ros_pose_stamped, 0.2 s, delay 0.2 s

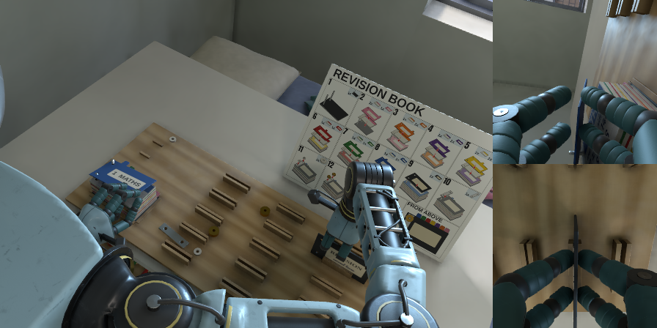R 475 -383 81, 0 0 -100, 100 -7 0, 0, tips 19 -7 132, 19 9 132, -19 8 132, -19 -9 132. L 349 44 97, 99 -6 -10, -11 -16 -98, 7, tips 19 12 130, 19 -11 131, -19 -11 131, -19 11 131. Base. Camera -67 -373 897, 60 24 -77, 47 -88 9
right_pose: {position: {x: 0.4747, y: -0.3832, z: 0.0806}, orientation: {x: -0.733, y: -0.680, z: 0.003, w: 0.000}}
right_gripper: {position: 0.0002}
right_thumb: {thumb_x: 0.0185, thumb_y: -0.0073, thumb_z: 0.1322}
right_index: {index_x: 0.0186, index_y: 0.0092, index_z: 0.1316}
right_middle: {middle_x: -0.0186, middle_y: 0.0083, middle_z: 0.1321}
right_ring: {ring_x: -0.0186, ring_y: -0.0087, ring_z: 0.1316}
left_pose: {position: {x: 0.3494, y: 0.0444, z: 0.0969}, orientation: {x: -0.553, y: 0.495, z: -0.524, w: 0.418}}
left_gripper: {position: 0.0069}
left_thumb: {thumb_x: 0.0187, thumb_y: 0.0124, thumb_z: 0.1299}
left_index: {index_x: 0.0186, index_y: -0.0107, index_z: 0.1307}
left_middle: {middle_x: -0.0186, middle_y: -0.0111, middle_z: 0.1311}
left_ring: {ring_x: -0.0186, ring_y: 0.0115, ring_z: 0.1307}
base: {forward: 0.0000, left: 0.0000, turn_left: 0.000}

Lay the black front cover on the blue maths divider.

right_pose: {position: {x: 0.4742, y: -0.3834, z: 0.1046}, orientation: {x: -0.733, y: -0.680, z: 0.002, w: 0.001}}
right_gripper: {position: 0.0000}
right_thumb: {thumb_x: 0.0185, thumb_y: 0.0190, thumb_z: 0.1150}
right_index: {index_x: 0.0186, index_y: -0.0268, index_z: 0.1059}
right_middle: {middle_x: -0.0186, middle_y: -0.0280, middle_z: 0.1051}
right_ring: {ring_x: -0.0186, ring_y: 0.0266, ring_z: 0.1059}
left_pose: {position: {x: 0.3197, y: 0.0119, z: 0.1042}, orientation: {x: -0.522, y: 0.493, z: -0.543, w: 0.436}}
left_gripper: {position: 0.0172}
left_thumb: {thumb_x: 0.0187, thumb_y: 0.0164, thumb_z: 0.1309}
left_index: {index_x: 0.0186, index_y: -0.0166, index_z: 0.1300}
left_middle: {middle_x: -0.0186, middle_y: -0.0168, middle_z: 0.1311}
left_ring: {ring_x: -0.0186, ring_y: 0.0165, ring_z: 0.1307}
base: {forward: -0.0001, left: 0.0000, turn_left: 0.000}
